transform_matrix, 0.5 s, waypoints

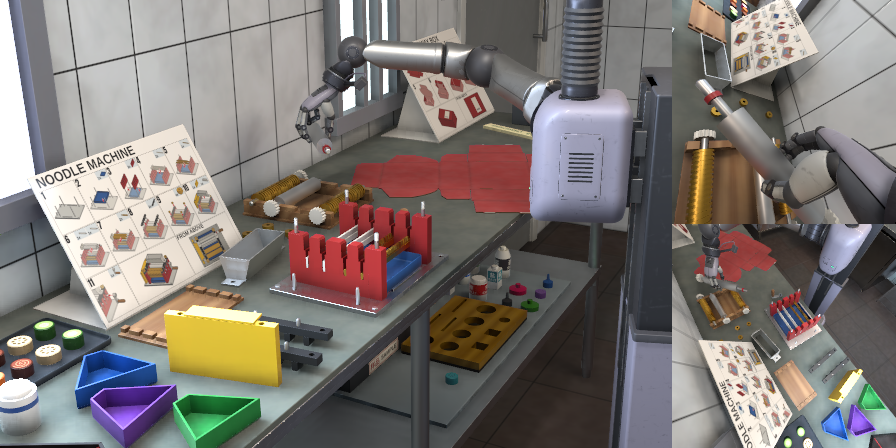R 598 -334 184, -5 -2 -100, 93 36 -5, 29, tips 12 19 104, 20 60 105, 6 61 105, -8 36 47. Base. Camera 138 1608 714, 20 -92 -35, -98 -20 -3
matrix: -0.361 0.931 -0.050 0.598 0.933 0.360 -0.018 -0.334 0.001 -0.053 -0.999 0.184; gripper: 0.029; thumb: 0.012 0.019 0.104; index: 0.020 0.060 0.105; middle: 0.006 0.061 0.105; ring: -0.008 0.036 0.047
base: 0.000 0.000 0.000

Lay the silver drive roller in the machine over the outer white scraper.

matrix: -0.850 0.523 -0.060 0.571 0.526 0.845 -0.091 -0.244 0.003 -0.109 -0.994 0.199; gripper: 0.014; thumb: 0.014 0.045 0.096; index: 0.019 0.048 0.102; middle: 0.005 0.048 0.101
